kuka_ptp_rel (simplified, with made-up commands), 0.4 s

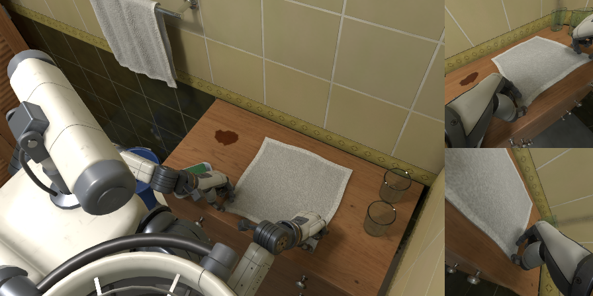R joints -24 12 13 129 1 -66 -12, 336 -318 16, 4 -39 -92, 100 5 2, 11, tips 14 28 125, 15 65 126, 6 44 75, -10 40 66, -22 39 59. L joints 35 29 -85 120 3 -67 91, 316 -66 15, -6 -38 -92, -98 18 -1, 11, tips 16 -28 124, 16 -65 125, 6 -44 75, -10 -40 66, -22 -39 60. Torso joints 641. Camera -62 -431 1011, 43 39 -81, 55 -83 -11

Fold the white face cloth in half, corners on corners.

R: PTP_REL {A1 0.12, A2 0.10, A3 0.07, A4 -0.17, A5 0.13, A6 0.02, A7 -0.03}
R: GRIP(1.8)
R: SET_thumb({thumb_x 0.0, thumb_y 6.4, thumb_z -0.2})
R: SET_index({index_x -0.3, index_y -6.2, index_z -0.1})
L: PTP_REL {A1 0.03, A2 -0.02, A3 0.01, A4 0.01, A5 0.05, A6 -0.03, A7 -0.02}
L: GRIP(3.7)
L: SET_thumb({thumb_x 0.7, thumb_y -6.3, thumb_z -0.2})
L: SET_index({index_x 0.2, index_y 3.7, index_z 0.8})
